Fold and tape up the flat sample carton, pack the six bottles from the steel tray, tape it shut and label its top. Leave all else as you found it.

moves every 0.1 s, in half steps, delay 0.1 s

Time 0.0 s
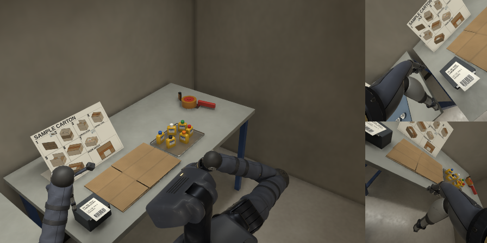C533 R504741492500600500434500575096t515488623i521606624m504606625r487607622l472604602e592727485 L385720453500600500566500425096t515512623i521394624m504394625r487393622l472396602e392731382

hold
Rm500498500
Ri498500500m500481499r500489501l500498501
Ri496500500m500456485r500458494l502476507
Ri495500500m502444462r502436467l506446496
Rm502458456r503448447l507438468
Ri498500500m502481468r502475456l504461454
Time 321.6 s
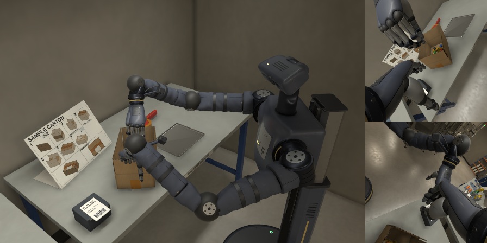C533 R454685504500600500506500400011t515534624i521560625m504560625r487560622l472562609e504677566 L450702475500600500542500409096t515512623i521394624m504393625r487393622l472396602e517696421

hold
B501500497
B505500486
B511500470
L498500507 B517499456
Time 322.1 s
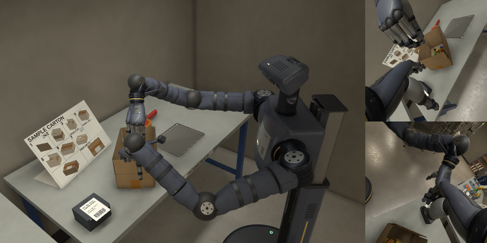C533 R453684508500600500503500400011t515534624i521560625m504560625r487560622l472562609e505676568 L449702479500600501539501408096t515512623i521394624m504393626r487393622l472396602e514696423

R494504508 L494502510 B521499446
R496502507 B523499440
B524499437
R504498499 B524499436
B522499441
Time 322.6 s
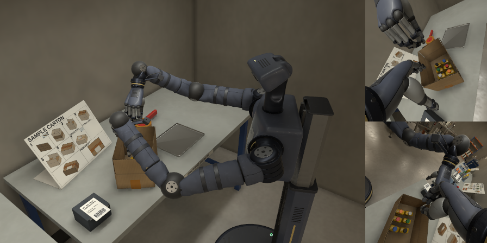C533 R446685545500600500480500402011t515534624i521560625m504560625r487560622l472562609e510676589 L435702517500600500518500402096t515512623i521394624m504393625r487393622l472396602e488696446

B518499450
B514500462
B508500478
R502496491 L502498493
L502498491
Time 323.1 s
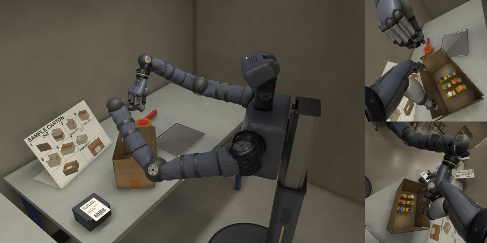C533 R445685568500600500467500406011t515534624i521560625m504560625r487560622l472562609e516677604 L430702541500600500504500400096t515512623i521394624m504393625r487393622l472396602e471696466

hold
hold
hold
hold
hold
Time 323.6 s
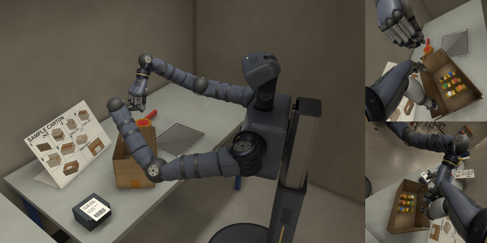C533 R445685567500600500467500406011t515534624i521560625m504560625r487560622l472562609e516676604 L431702541500600500504500400096t515512623i521394624m504393626r487393622l472396602e471696466

hold
hold
hold
R499542502e510524514 L485524491498500499500
R499584502e514550521 L473548482498498499500
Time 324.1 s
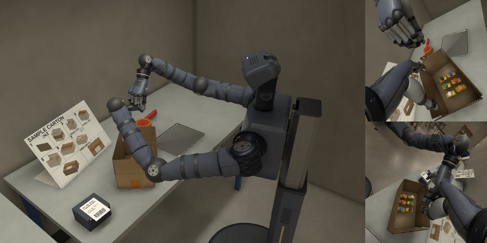C533 R446685567500600500466500406011t515534624i521560625m504560625r487560622l472562609e516676604 L431702541500600500504500400096t515512623i521394624m504393625r487393622l472396602e471696466

R497606505 L473560482498494500500
R495602505 L483556492499492504500
R497600505500502500500 L509544512500500502500
R500592502 L528530528502508500500
R500560502 L525514525
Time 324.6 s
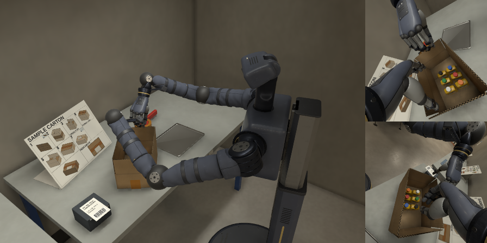C533 R445712568500600500466500406011t515534624i521560625m504560625r487560622l472562609e520691608 L428716540500600499505499400096t515512623i521394624m504393626r487393622l472396602e473702464

hold
L502502500
hold
hold
R502500501
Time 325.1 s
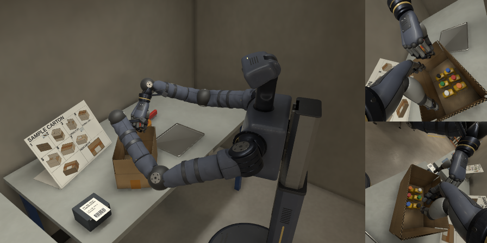C533 R445717568500600500466500406011t515534624i521560625m504560625r487560622l472562609e521696608 L430718542500600500504500400096t515512623i521394624m504393626r487393622l472396602e474704465

hold
L500498500
R500518498 L498518499
R503558497 L495558497
R510582498 L488582495
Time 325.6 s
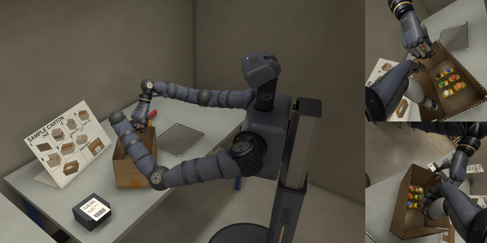C533 R445720568500600500466500406011t515534624i521560625m504560625r487560622l472562609e522697608 L430720542500600500504500400096t515512623i521394624m504393626r487393622l472396602e474705465

R520574499500498500500 L478574495
R535548499 L468550496
R550524502e539528533 L460524498
R542502504e531512531 L467500498
R514482507 L491480496500498500500l499499500
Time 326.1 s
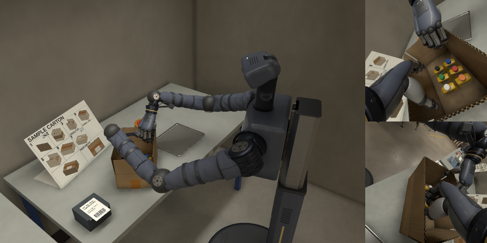C533 R453734568500600500466500406011t515534624i521560625m504560625r487560622l472562609e529708613 L422734541500600500503500400096t515512623i521394624m504393626r487393622l473396602e476709466

R482462511 L512460491
R458438521 L526440481l498499500
R452432531498502500500 L530434474502498500500
R457440544493504504500 L524442471502496500500
R464460554487510507500 L512460474504492499500
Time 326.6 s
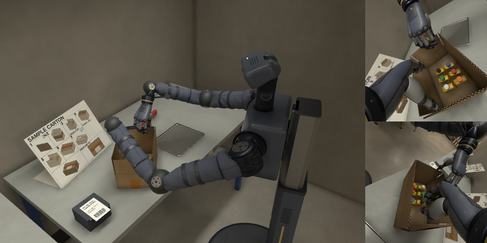C533 R446721574500600499466499406011t515534624i521560625m504560625r487560622l472562609e525699612 L426722537500600501505501400096t515512623i521394624m504393626r487393622l472396602e474707462

R468482562480514511500 L505478480506488500500
R469498566474518513500 L503492481506484500500
R469506566472520513500 L503498479506482500500
R469506566475520515500 L503500479508482500500
R471506563475520515500 L503500479509482502500
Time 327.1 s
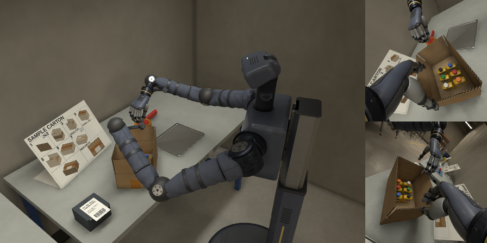C533 R437718590488597479454476415011t515534624i521560625m504560625r487560622l472562609e526697614 L428717531499600506518506402096t515512623i521394624m504393626r487393622l472397603e476709454

R476504551478516512500 L502500483506486500500
R488504526
L500500498502498500500
R500498500
hold
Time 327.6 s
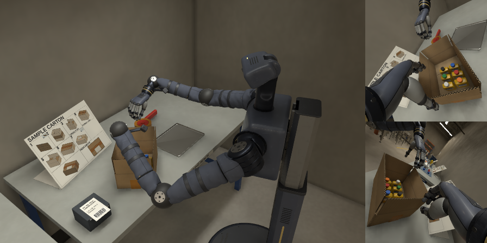C533 R432719598479593469449463423011t515534624i521560625m504560625r487560622l472562609e526698614 L428717528498599510526510404096t515512623i521394624m504393626r487393622l472397603e478713450

hold
hold
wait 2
R500536492 L500532502
R500570484 L500564508
R501574473 L499566521
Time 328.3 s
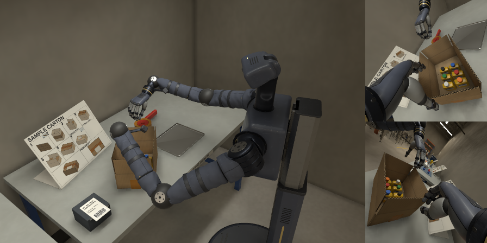C533 R433721597479593469449463423011t515534624i521560625m504560625r487560622l472562609e526699614 L428719529497599510526511404096t515512623i521394624m504393626r487393622l472397603e478714449

R501552463 L497544538
R504528450e516532496 L499524554
R505512437e514528497 L502516564
R504516433e510528491 L500522566498500500500
R502528434498500500500i501505502 L500534564496500501500t502496502
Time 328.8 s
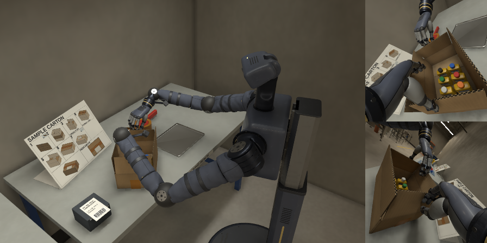C533 R433733587479593469448463423009t515534624i520555624m504560625r487560622l472562609e529709612 L428731539498600510526510404096t514516621i521394624m504393626r487393622l472397603e480717456

R501542448i501507502 L500548556496500499500t503494502
R501552465i501509503 L500558548493500498500t503492503
R499552482i501510503 L499566537491500498500t504491503
R499544494i501506502 L500564531491500498500t505491503
R498534499t502502500i500499500 L502546524493500498500t505494502
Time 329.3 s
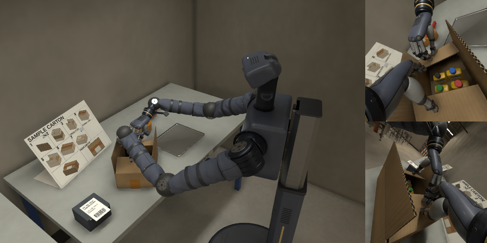C533 R433742576478593469448462423014t513532624i521562626m504560625r487560622l472562609e531716608 L427743551499600503526503404096t513513622i520403626m503399626r487393622l472397603e480717468

Ri500497499 L500520516i501488497m501491499
Rt502500501 Lt505500500i501488496m501492498
Rt502499501 Li501487495m501493498
Rt502498501i500499500 L500502502t504502499i501488495m500494498
Rt502497501 Lt502503499i501488495
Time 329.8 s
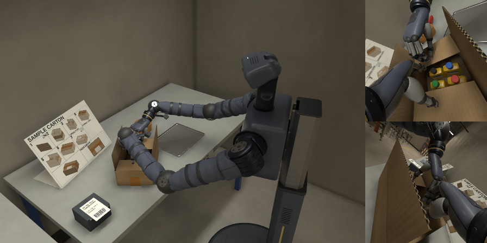C533 R433746575479593469448462423009t515536624i521560625m504560625r487560622l472562609e531717607 L427748554500600499526499404096t516507624i521399626m504394625r487393622l472397603e481717472

L501500504i501487494
R500506502t501496501 L501486504t502501499
L500470506t501500500i501486494
Rt501495501 L501474518504504499500t502500500i500489495m500499500
L500498525502508500500t501498500i500501500m500503501
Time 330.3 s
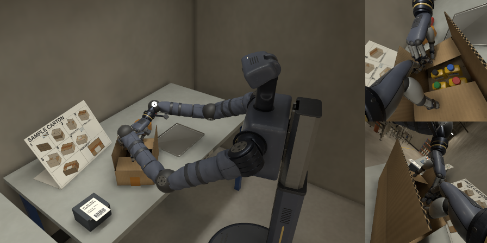C533 R433746575479593469449462423008t515536624i521559625m504560625r487560622l472562609e531717607 L427745555500600499526499403096t517510623i521390622m504389624r487393622l472397603e480716472

Rt501494501m500501501 L500518523i500503501m500504501
Rm500503502 L501532514t501497501
Rt500493501m500504502 L501528506t500498501
Rm500504502 Lt499498500i502494498
Rm500505502 Li502493498
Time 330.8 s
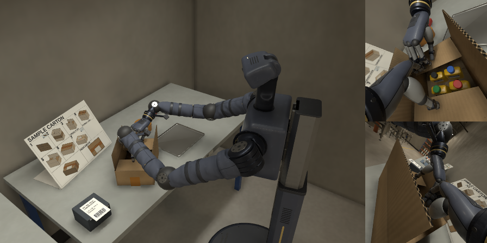C533 R433746576479592468448462423010t516533624i521559625m504557625r487560622l472562609e531717608 L427748558500600500523500403096t518511623i520399626m504393625r487393622l472397603e480715476

Rt499496501 Lt498497500i502492497
Rm500506502 L500506502500502500500t497497501i502492497m500501501
Rt499498501 L500504502i502492497
R499502496t499499501m500507502 Lm500502501
R511476512502502500500m501508502 Lt497498500i502493497
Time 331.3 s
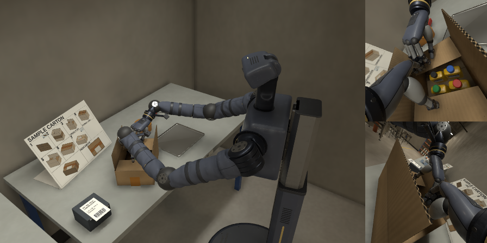C533 R433746576478592468448462424012t516531625i521559625m504557625r487560622l472562609e531717608 L427749558500600500523500403096t517509623i521396625m504392625r487393622l472397603e481716475

R524442531502506500500t498500500 Lt496498500m500503501
R535416530500510500500t499503499m500506502 Lt497498500i501496498
R540408512500514498500t500503499m500498499 Li499502501
R546412493501516498500m499496499e539486548 Li498504502m500501500
R550420479501518498500e540486545 Li499505502
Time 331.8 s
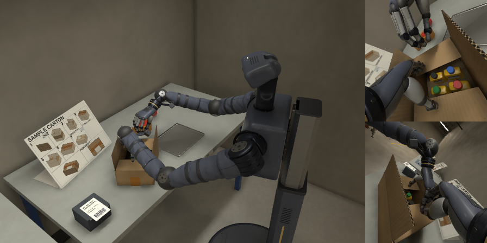C533 R441728580476593471441463428013t515533625i521559625m504563626r487560622l472562609e538716617 L427748558500600500522500403096t514510622i522390622m504395626r487393622l472397603e481715476

R562448470503524495500t500501500
R578478459506530490500m500499500 L500506498m501500500
R588492455508534490500
R589496453508534490500
R574508459506528490500 Lt500498501
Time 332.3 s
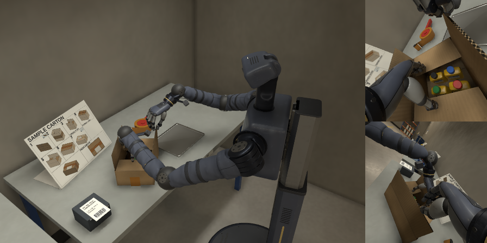C533 R461719572475595483422470444011t515534625i521559625m504560626r487560622l472562609e552715628 L427748558500600500522500403096t514509622i522394624m504394625r487393622l472397603e481715476

R554526468504522491500
R522544482500512494500
R492552494 Lt501499500m501500500
R467540500500500498500
R451520500 Lm501499500
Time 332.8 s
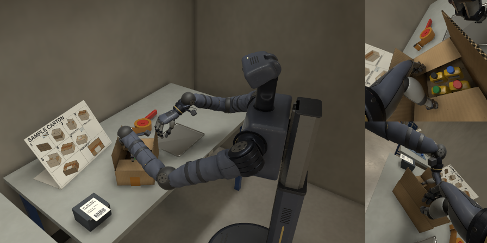C533 R469728566478597488414475455011t515534625i521559625m504560626r487560622l472562609e557719628 L427748558500600500522500403096t515509623i522394624m504394625r487393622l472397603e481715476

R444512500
R446522499r500501500
R449534501
R453542502r500503501 Lt502499500
R469536502
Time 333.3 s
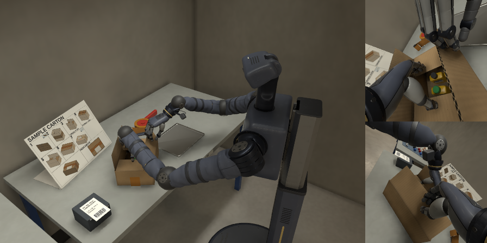C533 R455732566478597488414475455011t515534625i521559625m504560626r487559621l472562609e550720623 L427748558500600500522500403096t514509623i522394624m504394625r487393622l472397603e481715476

R486520501r500503501
hold
Rr500505502
Rr500506502
Rr499506502 Lt502499501m499500500
R496510501
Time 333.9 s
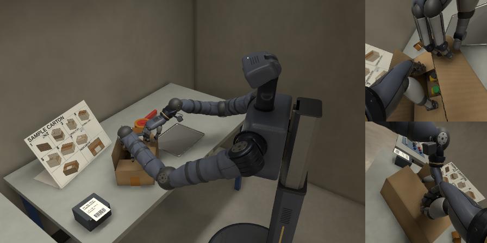C533 R453735566478597489414475455011t515534625i521559625m504559626r488558620l472562609e548721621 L427748558500600500522500402096t515509622i522394624m504393625r487393622l472397603e481715476

R487526499r499507503 Lt503499501
R477544500
R477554500 L498506499
R484554500 L494498500
R492538500 L484464500
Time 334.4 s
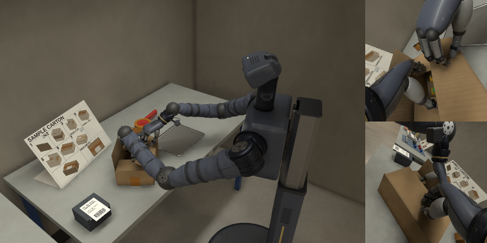C533 R449742566478597489414475455010t515534625i521559625m504559625r487562622l472562609e547723619 L427748558500600500522500402096t516509623i522394624m504394625r487393622l472397603e481715476

R498522500r500501500 L473426499t500493503i499506502m500503500r500504500l500503502
Rr500497499 L473416490509492504500t498494502i499508502m500505500r500509500l500505503
Rr500496498 L479424483518482508500t498484502i499510503m500503501
Rt500496501 L485436473525476508500t499474500i500513502m500505501e496516443
Rm500500499 L486436470527474508500t501469499i500514502m500505501e500520444
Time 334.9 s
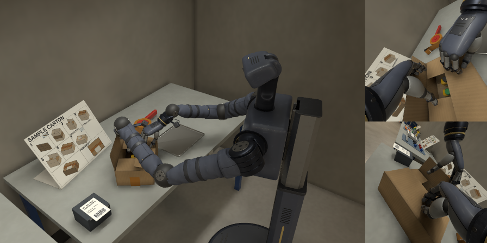C533 R449743567478597488414475455008t515537624i521559625m504560626r487561622l472562609e548724618 L423730557496600508529509405083t515499626i521403626m504397626r488401622l474402606e478710474

Rt501495501r500499500 L483444473525474508500t501470495i500515501m500507500e503518456
Rt501495501 L473452482520478507500t501482495i500510500m500505500
L444470498513486503500t502476489i500523494m500521497r500508500l500507503
Rt501495501 L412488510t499503501i500489497m500504499r500506500l500504502
Rt502494502m500500501 L402506519t498508503i500492499m500508500r500511500l500510503
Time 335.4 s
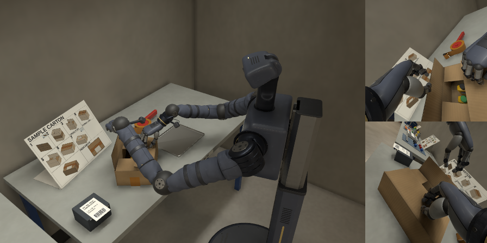C533 R449743566478597489414475455009t514536624i521559625m504560625r487560622l472562609e547724618 L413717553488596524545527415020t517457619i521430625m504414625r488406622l472405607e477712466

L412518518i500496501m500509501r500512500l500511502
L449544511t499504502i500512500r500512500l500511501
Rt501494502 L484568502m500512500r500512500l500512500
Rt501493502 L500558498t500499500i500513499m500513499r500512500l500511500
L498524499500500502500t500498500i500513500m500513500r500512500l500511500
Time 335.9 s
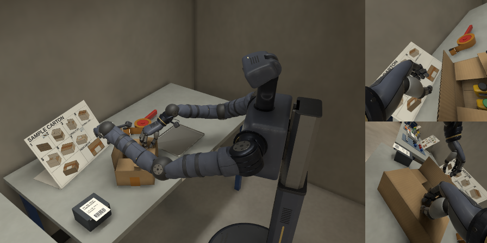C533 R448743566478597488414475455009t515536624i521559625m504560626r487560622l472562609e547724618 L400727555488596524545527415026t515468624i521428626m504426626r488423622l473422609e475703477

Rt501493502 Li500511500m500512500r500513500l500511500
Rt501493502 Lt500498500i500505500m500505500r500511500l500511500
Rt501492502 Lt500496499i500503499l500507500
Lt501490497i500506498m500502499l500504500
L496504501t500499500i500502500m500501500
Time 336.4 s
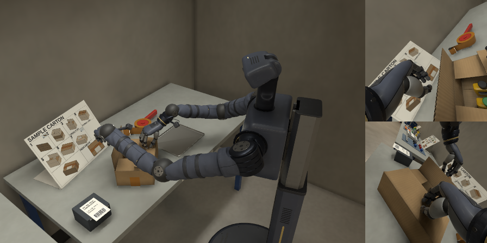C533 R448743566478597488414475455009t515535624i521559625m504560626r487560622l472562609e547724618 L399728555487596524545528415010t515465624i521440625m504439625r488439622l473437609e476705476

Rt501491502 L496506501t500497499i500503500m500503500
L496504501t499506501i500497501m500501500
Lt500504501
hold
hold
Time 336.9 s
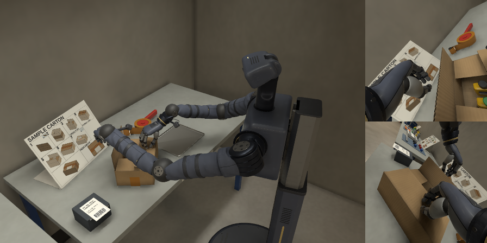C533 R448743566478597488414475455009t515535624i521559625m504560626r487560622l472562609e547724618 L399729555487596524545528415009t515465624i521441625m504441625r488440622l473438609e476705477

Rt502490502 L520502499
L543502497
L553510497500498500500
L553516499
L550526502
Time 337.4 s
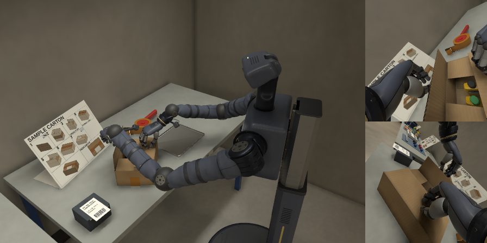C533 R448743566478597488414475455010t515535624i521559625m504560626r487560622l472562609e547724618 L408729555486596524545528415009t514465624i521440625m504441625r488440622l473438609e478712471

L546534501
Rt501490502 L542544502t502503501
L535552501
L527560501t504506501
L521564503t506509502
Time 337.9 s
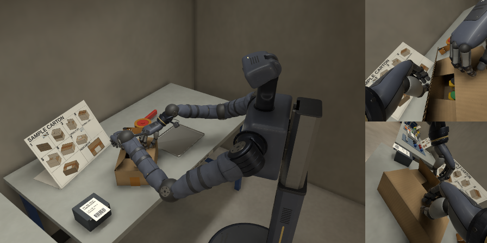C533 R448743566478597488414475455010t515535624i521559625m504560626r487560622l472562609e547723618 L419737555486596525545528415003t511459622i521440625m504441625r488440622l473438609e483722465

L513548503t507511503
Rt502489502 L505530503t507513504
Lt507513504
Lt507514504
Rt502489502 Lt507514504
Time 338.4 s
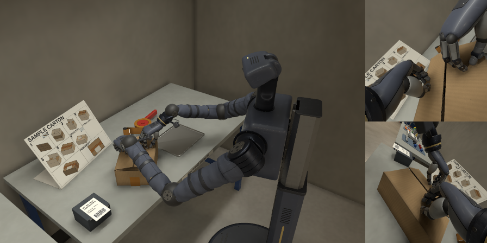C533 R448743566478597488414475455010t515534624i521559625m504560626r487560622l472562609e547724618 L421743555486596525545528415006t514462623i521440625m504441625r488440622l473438609e486726464

hold
R502514500 L498510500t504512503
R510492499 L492488500t503511502
R518462499 L484462500t502510502
R521434501t501498500 L482436501t500508501
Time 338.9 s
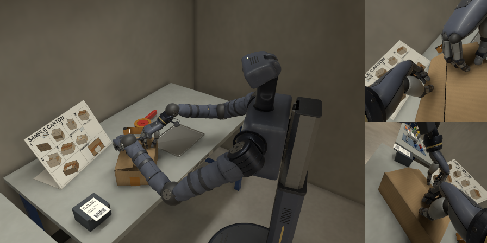C533 R450742566479597489414476455018t516526626i521559625m504560625r487560622l472562609e547723619 L420740555487596524545528415013t520469626i521440625m504441625r488440622l473438609e485725464

R519418503t499504499i500503500m500503500r500503500l500503500 L488424501t498509500i500497500m500496500r500497500l500497500
R519424518500504500500t499506499r500504500 L500426506t498509499i500494500m500494500r500494500l500494500
R522440538498510499500t498503499i500504500m500504500r500504500l500503500 L511438512498498500500t497499499i500497500m500497500r500497500l500497500
R531468566496518499500t499496499i500508500m500507500r500507500l500507500 L521458519496496499500t497501498i500491500m500491500r500491500l500491500
R541492587493522498500t499499499i500503500m500503500r500502500l500502500 L529474526496496499500t498495499i500496500m500496500r500496500l500496500
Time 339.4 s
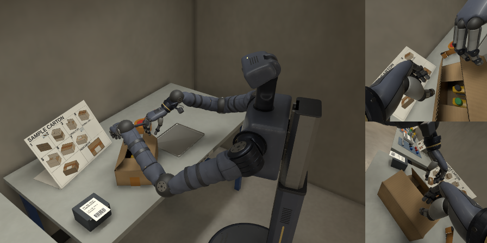C533 R455724572478597488412475460018t515530625i521563625m504563625r487564622l472565610e548717624 L419723557487596523546527415027t517478626i521436625m504436625r488435622l473433609e480717467

R545504596493524498500t500491500i500509500m500509500r500509500l500509500 L539482531496496499500t499506499i500489500m500488500r500489500l500489500
R543504598493526498500t500498500i500502500m500503500r500502500l500503500 L546484534496496501500t499501500i500497500m500497500r500497500l500497500
R543506596493526498500t500490500i500510500m500510500r500510500l500510500 L543488530500496500500t499509500i500490500m500490500r500490500l500490500e501500512
R543508594493524498500t500498500i500502500m500502500r500502500l500502500 L535492524502498501500t500515500i500485500m500485500r500486500l500485499e498498500
R542510593497524497500t500490500i500509500m500509500r500510500l500509499 L528494520504498501500t500517500i500483500m500483500r500483500l500484498e500500498
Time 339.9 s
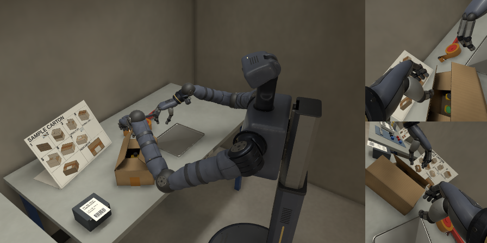C533 R467724598477597488405475483037t515521624i521573625m504573626r487573622l472576610e567715635 L430719565486597521549525417043t515482625i521424626m504424625r487424622l473421610e480716472

R543510594501526496500t500489500i500510500m500510500r500511500l501508500 L528492520504498501500l500490498
R541512597503526495500 L532492521504498501500
R542514599506524492500 L535494522504498501500e503504503
R542518599506524492500l500503500 L535494522506498500500e497496497
R539518597506524492500 L533492523506498500500e498496499
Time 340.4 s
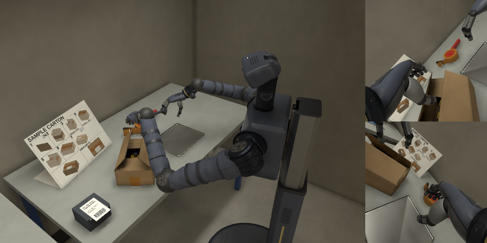C533 R478728624479598494402480505059t515509624i522584625m504584626r487585622l473585610e585709641 L438717571485596524551529419072t515497625i521410625m504410625r487409622l473408608e480716473

R539520595506526492500 L535492522504498501500
R541520595504526493500 L537492524504498501500
R541522597499528496500 L535494522504498501500
R541522597491532498500e543464506 L535494524505498503500
R543522594485534500500e538462505 L535494524505498503500
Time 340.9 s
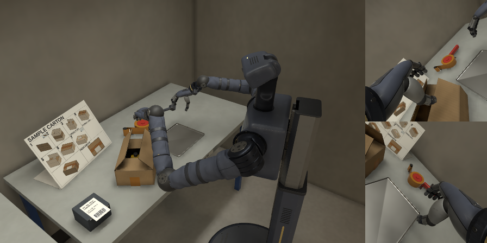C533 R489733650484599500405484529060t515509624i522584625m504584626r487585622l473587610e598701644 L447715577483594528552533421073t515497625i521410625m504410625r487409622l473408608e481717475

R543524594484534500500 L535492524504500501500
R543524596485532500500 L535492524504500501500
R543524596485532500500 L537492526505498503500
R543524596487528499500 L538492528505498505500
R543524594489524499500 L538492528
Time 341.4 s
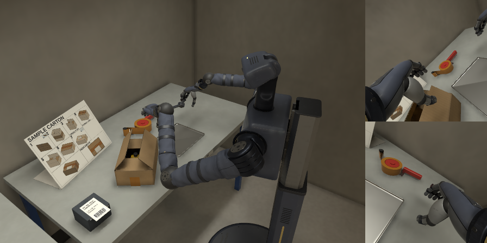C533 R500740675483598490419491557060t515509624i522584625m504584626r487585622l473587610e606693644 L457713584480593532552538424073t515497625i521410625m504410625r487409622l473408608e484719480

R541524595493518498500 L537492526503500503500
R541526595495514497500 L535492524503500505500
R541526597497510497500 L535492526505500505500
R541524597497510497500 L535492526505498503500
R541524597497510495500 L537492526503498503500e502492518
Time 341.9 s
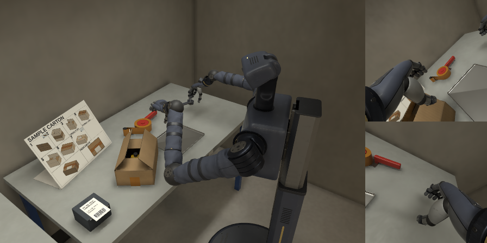C533 R511746701483598487427497569060t515509624i522584625m504584626r487585622l473587610e603697644 L466710591476590536551543425073t515497625i521410625m504410625r487409622l473408608e487720486

R538524592497510495500 L535492524503500503500e490480511
R523516558 L520494515e491484504
R509506518501504498500 Le496494501
hold
hold
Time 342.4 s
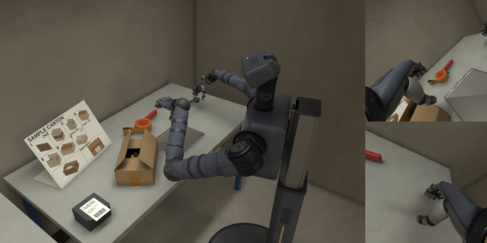C533 R518751716485598485432501573060t515509624i522584625m504584626r487585622l473587610e591701644 L472709595475589537550545426073t515497625i521410625m504410625r487409622l473408608e486717490

R498498500
L500500500
B500500503
B502500514
B504500530
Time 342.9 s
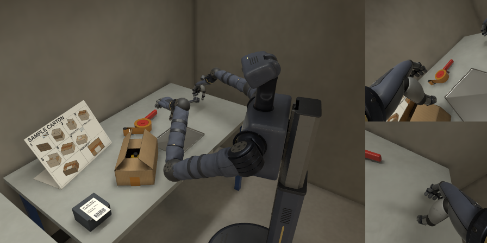C533 R516750716485598486431500573060t515509624i522584625m504584626r487585622l473587610e591701644 L471709595475589537551545426073t515497625i521410625m504410625r487409622l473408608e486717490

R495498497 L495502497 B506500546
R493500496500498500500 L493502496 B507500558
B508500566
R498498499 B508501570
L501498498 B508501569
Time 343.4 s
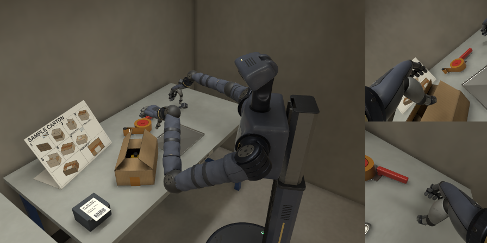C533 R472750699488598483418500557060t515509624i522584625m504584626r487585622l473587610e563702643 L452709571468589531564545438073t515497625i521410625m504410625r487409622l473408608e488717473

L501500498500498502500 B508501563
B507500553
L502500501500500500500 B505500541
R505500503 L503498503 B503500526
L503498503
